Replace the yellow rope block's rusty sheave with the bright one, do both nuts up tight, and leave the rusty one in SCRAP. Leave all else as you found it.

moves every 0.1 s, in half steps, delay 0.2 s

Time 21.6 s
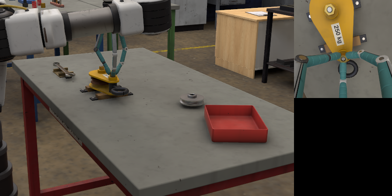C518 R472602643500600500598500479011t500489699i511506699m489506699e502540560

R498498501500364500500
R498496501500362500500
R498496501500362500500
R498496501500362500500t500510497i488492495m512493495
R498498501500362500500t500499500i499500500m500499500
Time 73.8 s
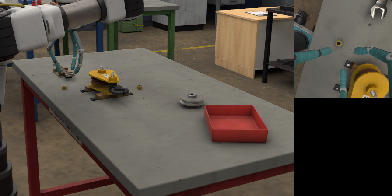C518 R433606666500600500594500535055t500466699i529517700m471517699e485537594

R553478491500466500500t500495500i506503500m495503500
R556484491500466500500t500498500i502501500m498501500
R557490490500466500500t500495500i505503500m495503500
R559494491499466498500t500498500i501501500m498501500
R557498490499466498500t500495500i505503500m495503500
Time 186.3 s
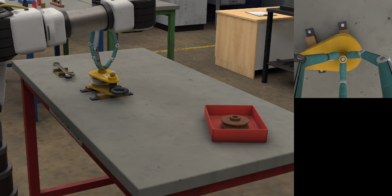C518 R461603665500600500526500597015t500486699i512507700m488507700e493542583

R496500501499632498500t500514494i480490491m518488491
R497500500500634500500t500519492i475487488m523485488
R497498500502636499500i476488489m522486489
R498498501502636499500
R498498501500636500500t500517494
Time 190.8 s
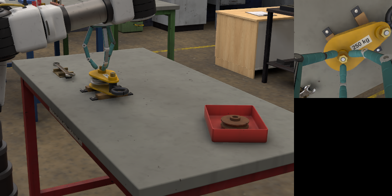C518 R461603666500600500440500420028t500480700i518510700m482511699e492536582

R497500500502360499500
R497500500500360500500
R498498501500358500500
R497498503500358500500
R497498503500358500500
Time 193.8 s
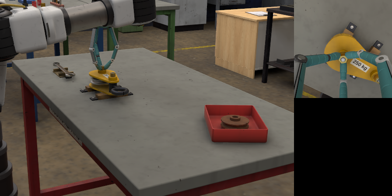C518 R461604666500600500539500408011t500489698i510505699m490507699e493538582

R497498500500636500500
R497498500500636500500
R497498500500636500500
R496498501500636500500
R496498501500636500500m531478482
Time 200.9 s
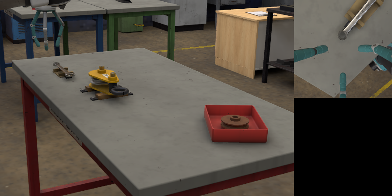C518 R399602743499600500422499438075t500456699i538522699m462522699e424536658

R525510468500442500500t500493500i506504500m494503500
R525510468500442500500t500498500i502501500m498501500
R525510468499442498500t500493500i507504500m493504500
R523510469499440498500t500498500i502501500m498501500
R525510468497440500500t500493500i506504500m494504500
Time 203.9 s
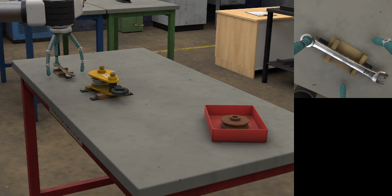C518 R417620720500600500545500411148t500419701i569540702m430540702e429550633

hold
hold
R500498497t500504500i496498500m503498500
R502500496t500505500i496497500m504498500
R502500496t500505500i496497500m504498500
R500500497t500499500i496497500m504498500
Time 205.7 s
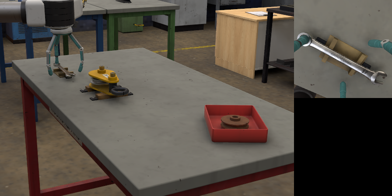C518 R418621719500600500545500411134t500415699i558533699m440535700e430550632

Ri495497500m504497500
Ri495497500m504497500
Ri495498500m504497500
Ri495497500m504498500
Ri495497500m504498500
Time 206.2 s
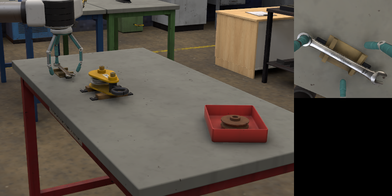C518 R418620719500600500545500411123t500415699i549528699m447530700e430550632

Ri496497500m504498500
Ri496497500m504498500
Ri496498500m504498500
Ri495498500m504498500
Ri496498500m504497500
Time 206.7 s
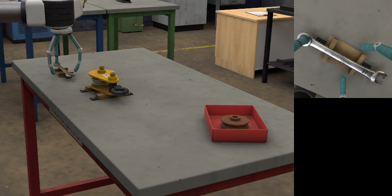C518 R418620719500600500545500411112t500415699i542524699m453527699e430550632

Ri496498500m504497500
Ri496497500m504498500
Ri496497500m505498500
Ri496498500m505498500
Ri496498500m504497500
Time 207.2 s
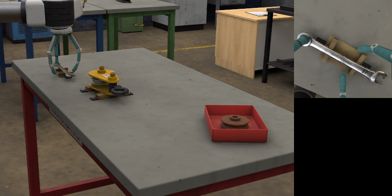C518 R418620719500600500545500411103t500415699i536520699m459523699e430550632

Ri496498500m504497500
Ri496498500m504497500
Ri496498500m504498500
Ri496498500m505498500
Ri496497500m505498500
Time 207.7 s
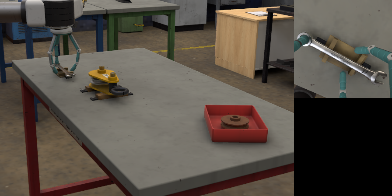C518 R418620719500600500545500411093t500415699i530517699m466519700e430550632

Ri496497500m504497500
Ri496497500m504497500
Ri496498500m504497500
Ri496498500m505498500
Ri496498500m505498500
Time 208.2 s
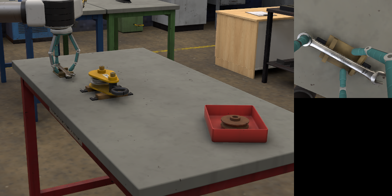C518 R418621719500600500545500411083t500415699i524513699m472516700e430550632

Ri496498500m505498500
Ri496498500m504497500
Ri496498500m504497500
Ri496498500m504497500
Ri496498500m504497500
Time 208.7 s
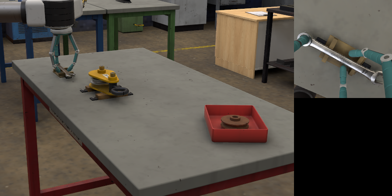C518 R418620719500600500545500411073t500415699i518510699m480512700e430550632

Ri496498500m504498500
Ri496498500m505498500
Ri496498500m505498500
Rt500502500i499499499m502499499
Rt500507501i493496497m507496497
Rt500510502i489494496m511494496
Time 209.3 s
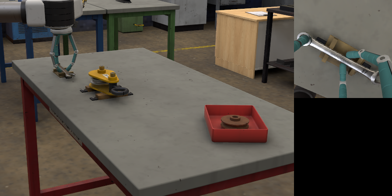C518 R418620719500600500545500411065t500415699i513507700m485508700e430550632

hold
Rm511495496
Rt500506501i490495496
Rt500506500i491496497m508497498
Rm505498499
hold
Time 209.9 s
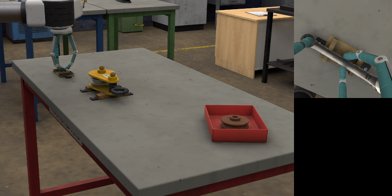C518 R418621719500600500545500411050t500423701i507503698m492504697e430550632

Rt500505500i494496499m506497499
hold
Rt500505500i493496498m507497498
Rt500505500i491496497m509496497
Rt500505500i490496497
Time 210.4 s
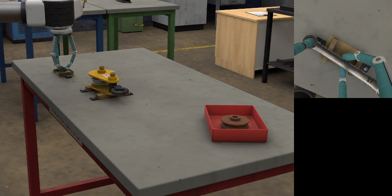C518 R418621719500600500545500411042t500428700i504501698m494503698e430550632

Ri492496497
Rt500501500i497499499m503499499
Rt500498500i501501500m500501500
Rt500497500i501502500m499502500
Rt500496500i502502500m498502500
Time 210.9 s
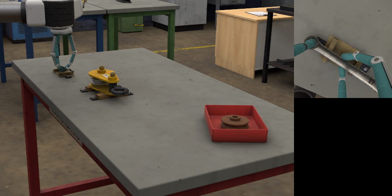C518 R418621719500600500545500411039t500431700i503500698m494501698e430550632

Rt500496500i502502499m498502499
Rt500494500i504503499m496503499
Rt500487500i515510500m484510501
Rt500480499i527518500m472518501
Rt500475497i535523499m461525498
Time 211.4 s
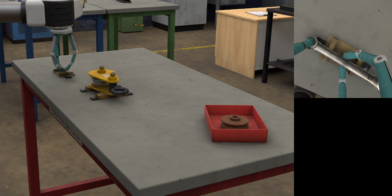C518 R418621719500600500545500411048t500427700i508502699m490504698e430550632

Rt500487499i531519500m467520499
Rt500497500i527515500m473515500
Rt500504501i525514501m479511501
Ri523513501m482510501
Ri515509500m488507500
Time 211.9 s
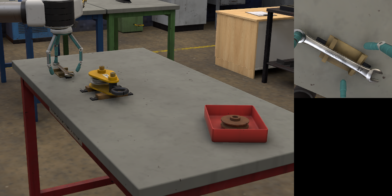C518 R418620719500600500545500411138t500400699i552530699m443533698e430550632

hold
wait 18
Rt500501500
Rt500502500
Rt500503500
hold
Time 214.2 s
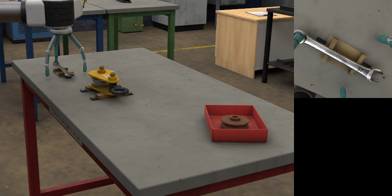C518 R418620719500600500545500411167t500404699i575544699m425543699e430550632

hold
hold
R499496498t500502500i499499500m502499500
Rt500506500i496497500m505497500
R500496497i496497500m505497500
R499496498t500500501i496498500m505497500
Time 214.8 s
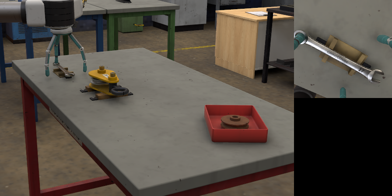C518 R418620719500600500545500411165t500407699i575543699m425543699e430550632

Rt500497500i496498500m505497500
Ri496498500m505497500
Ri496498500m505497500
Ri496498500m505497500
Ri496498500m505497500
Ri496497500m505497500
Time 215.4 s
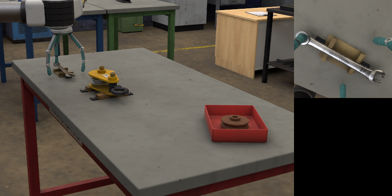C518 R418620719500600500545500411149t500408699i567539699m435537699e430550631

Ri496497500m505497500
Ri495497500m505497500
Ri495498500m505497500
Ri495498500m505497500
R498500501i495497500m505497500
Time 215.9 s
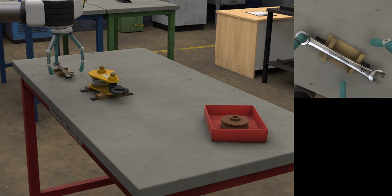C518 R418620719500600500545500411138t500408699i561535699m443533699e430550631

Ri495497500m505497500
Ri495497500m505497500
Ri495497500m505497500
R496498501i495497500m505497500
Ri495497500m505497500
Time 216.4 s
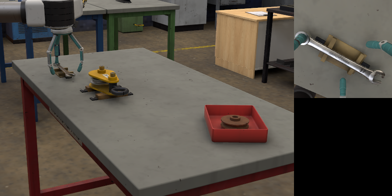C518 R418620719500600500545500411127t500408699i553531699m451528699e430550631

Ri495497500m505497500
Ri495497500m505498500
Ri496497500m505498500
Ri496497500m504498500
Ri496497500m504497500
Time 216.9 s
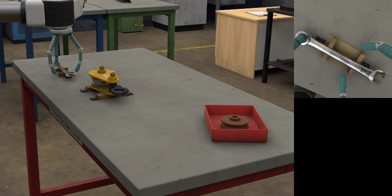C518 R418620719500600500545500411115t500408699i545526699m458524699e430550631

Ri495498500m504497500
Ri495498500m504498500
Ri496498500m504498500
Ri496497500m504498500
Ri496497500m504498500
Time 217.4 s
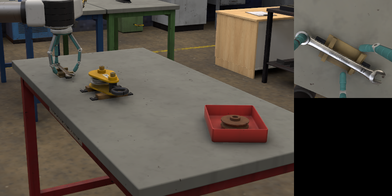C518 R418620719500600500545500411105t500408699i538522699m465520699e430550631

Ri496498500m504498500
Ri496498500m504498500
Ri496498500m504498500
Ri496498500m504497500
Ri496498500m504497500
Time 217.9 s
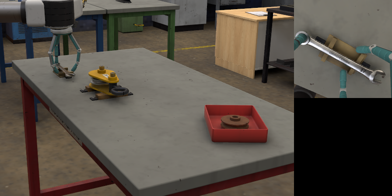C518 R418620719500600500545500411096t500408699i533519699m470517699e430550631

Ri496498500m504498500
R498496501i496497500m504498500
Ri496497500m504498500
Ri496497500m504498500
Ri496498500m504498500
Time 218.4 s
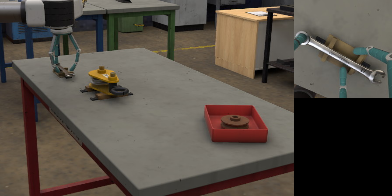C518 R418620719500600500545500411087t500408699i527516699m476514699e430550631

Ri496498500m504498500
Ri496498500m503498500
Ri496498500m503498500
Ri496498500m503498500
Ri496498500m504498500
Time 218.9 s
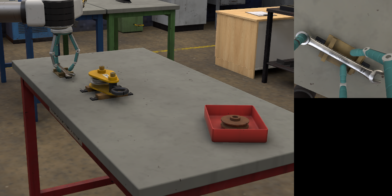C518 R418620719500600500545500411077t500408699i521512699m482511699e430550631

Ri496498500m504498500
Ri496498500m504498500
Ri496498500m504497500
Rt500504501i497498499m503498499
Rt500508502i492496497m508496497
Rt500510503i489495496m510495496
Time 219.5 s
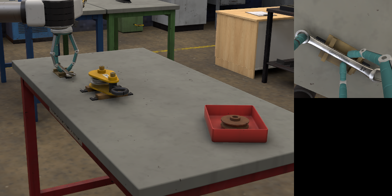C518 R418620719500600500545500411070t500408699i515508700m487508700e430550631

Rt500508502m510494496
hold
Rt500506501m510495496
Rt500505501m511496496
hold
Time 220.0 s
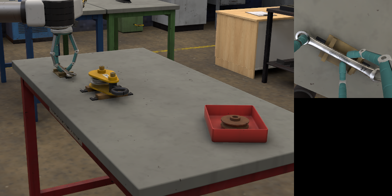C518 R418620719500600500545500411065t500413700i514508699m487506699e430550631

hold
R497492500
R497484500i489496496m510497497
R497472500500496500500
R499460498500492500500
R501448489500480500500
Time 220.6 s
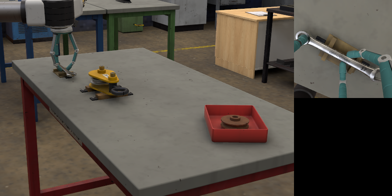C518 R418619719500600500545500411065t500413700i514508699m488507699e430550631

R505438472500466500500t500504501m511498496
R512434444500450500500
R520436419500438500500e493474419
R526444398498432501500m511498497e487478397
R526454387498430501500i489497497
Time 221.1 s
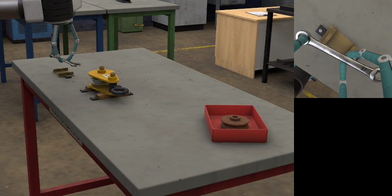C518 R420608713500600500564500423065t500413700i514508699m488507699e429545627

R527464384498430501500
R526472387500432500500
R523482401497440500500t500503501
R519486418497450500500i488496496
R514490440497462500500
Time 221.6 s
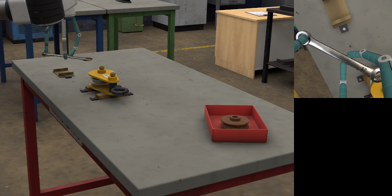C518 R426600689500600500593501464066t500413700i514509699m488508699e426542603

R510492457500472500500
R503496476500482500500m512498496
hold
Ri489496496
Rm511498497
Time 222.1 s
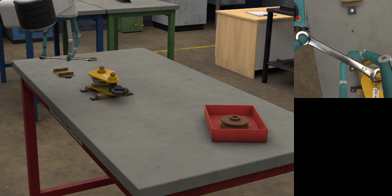C518 R429598677500600500599500488066t500413700i514509699m488508699e421543591

R498496501i489497497
hold
R498498494i488497496m512497496
R497498481i488496496
R497500466499502498500m511497496
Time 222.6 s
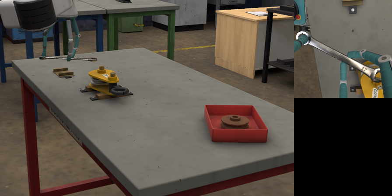C518 R429598677500600500599500488066t500413701i514509700m488508699e421543591

R496500453i489497496
R499506453502502499500m511497497
R501512462
R503516476
R504518489
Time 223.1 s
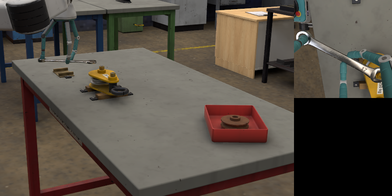C518 R429599669500600500599500487066t500413701i514509699m488508699e418544584

R506514498
R508506501
R510500499
R508498501i489496497
R507496505e500494500
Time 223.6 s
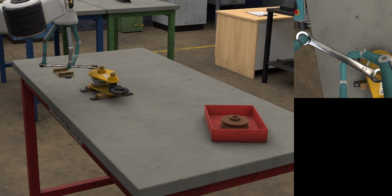C518 R431603667500600500599500487066t500413701i514509699m488508700e416547581

R505496512
R504496523499508498500m512497496
R506496537499524498500i488496496m511497496
R508496546500536500500i489496496m511498496
R511496546500540500500i490496497
